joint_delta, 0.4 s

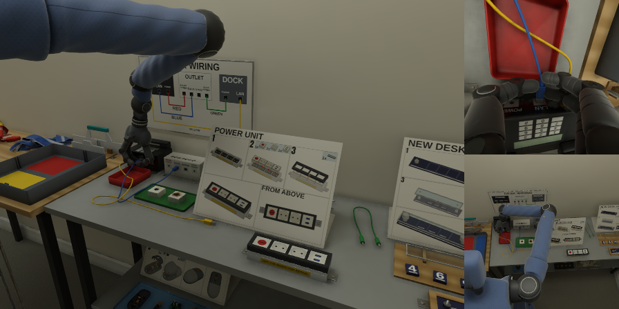R joints 87 20 -112 90 -56 3 67, 770 30 37, -4 22 -98, -3 98 22, 5, tips 0 -16 158, 15 8 161, -15 15 160. Torso joints 798. Base. Camera -196 -862 593, 84 39 -38, 42 -91 0

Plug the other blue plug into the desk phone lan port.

R499497502486496515495495t500512493i500488493m500490495 B500500500
